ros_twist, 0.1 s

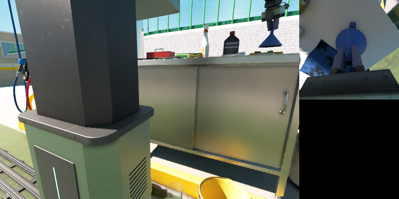R 783 -517 1064, 25 -18 -95, -58 -81 0, 16. Base. Camera -429 -312 848, 86 47 -22, 48 -88 -2

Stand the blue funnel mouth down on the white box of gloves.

twist: {linear: {x: -0.145, y: 0.101, z: 0.000}, angular: {x: 0.00, y: 0.00, z: 0.22}}
gripper: {position: 0.013}
cmd_vel: {linear: {x: 0.000, y: 0.000}, angular: {z: 0.00}}
